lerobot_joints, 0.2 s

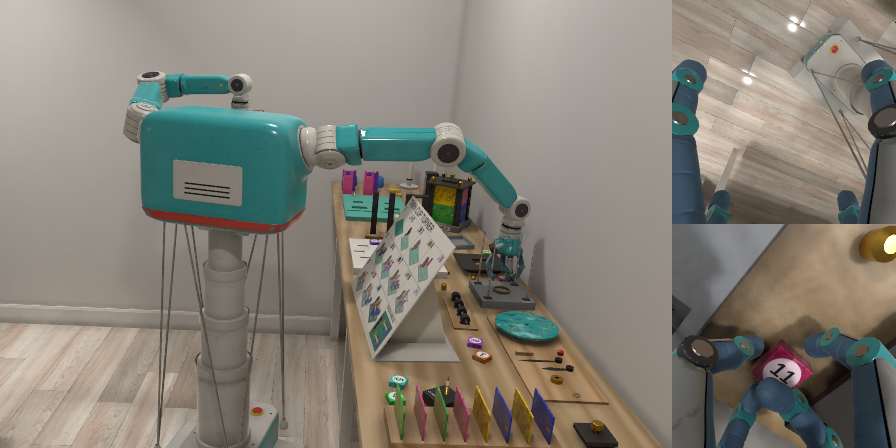R joints 48 98 -114 57 -27 48 107, 201 -790 16, 1 1 -100, 97 23 2, 4, tips 0 -28 123, 28 0 123, 0 -11 94, -28 0 123. L joints 96 47 -67 112 -75 95 -8, 378 109 278, 1 0 -100, -5 -100 0, 126, tips 0 73 123, 73 0 123, 0 -73 123, -73 0 123. Torso joints 470. Base. Camera -1600 -657 665, 94 20 -29, 22 -97 6
{"right_j1.pos": 47.5, "right_j2.pos": 97.6, "right_j3.pos": -113.7, "right_j4.pos": 56.9, "right_j5.pos": -26.9, "right_j6.pos": 48.2, "right_j7.pos": 107.2, "right_grip.pos": 3, "right_thumb_x.pos": 0.0, "right_thumb_y.pos": -28.0, "right_thumb_z.pos": 122.8, "right_index_x.pos": 28.2, "right_index_y.pos": 0.0, "right_index_z.pos": 123.1, "right_middle_x.pos": 0.0, "right_middle_y.pos": -10.8, "right_middle_z.pos": 94.3, "right_ring_x.pos": -27.7, "right_ring_y.pos": 0.0, "right_ring_z.pos": 123.1, "left_j1.pos": 95.8, "left_j2.pos": 47.5, "left_j3.pos": -67.2, "left_j4.pos": 111.6, "left_j5.pos": -74.9, "left_j6.pos": 94.5, "left_j7.pos": -7.6, "left_grip.pos": 100, "left_thumb_x.pos": 0.0, "left_thumb_y.pos": 72.7, "left_thumb_z.pos": 123.1, "left_index_x.pos": 72.8, "left_index_y.pos": 0.0, "left_index_z.pos": 123.1, "left_middle_x.pos": 0.0, "left_middle_y.pos": -72.8, "left_middle_z.pos": 123.1, "left_ring_x.pos": -72.8, "left_ring_y.pos": 0.0, "left_ring_z.pos": 123.1, "t1.pos": 469.7, "forward.pos": 0.0, "left.pos": 0.0, "turn_left.pos": 0.0}

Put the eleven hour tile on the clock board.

{"right_j1.pos": 47.6, "right_j2.pos": 97.5, "right_j3.pos": -113.7, "right_j4.pos": 56.9, "right_j5.pos": -27.0, "right_j6.pos": 48.2, "right_j7.pos": 107.3, "right_grip.pos": 0, "right_thumb_x.pos": 0.0, "right_thumb_y.pos": -28.2, "right_thumb_z.pos": 122.8, "right_index_x.pos": 28.3, "right_index_y.pos": 0.0, "right_index_z.pos": 123.0, "right_middle_x.pos": 0.0, "right_middle_y.pos": -14.8, "right_middle_z.pos": 88.3, "right_ring_x.pos": -28.3, "right_ring_y.pos": 0.0, "right_ring_z.pos": 122.6, "left_j1.pos": 95.8, "left_j2.pos": 47.5, "left_j3.pos": -67.2, "left_j4.pos": 111.6, "left_j5.pos": -74.9, "left_j6.pos": 94.5, "left_j7.pos": -7.6, "left_grip.pos": 100, "left_thumb_x.pos": 0.0, "left_thumb_y.pos": 72.7, "left_thumb_z.pos": 123.1, "left_index_x.pos": 72.8, "left_index_y.pos": 0.0, "left_index_z.pos": 123.1, "left_middle_x.pos": 0.0, "left_middle_y.pos": -72.8, "left_middle_z.pos": 123.1, "left_ring_x.pos": -72.8, "left_ring_y.pos": 0.0, "left_ring_z.pos": 123.1, "t1.pos": 469.7, "forward.pos": 0.0, "left.pos": 0.0, "turn_left.pos": 0.0}
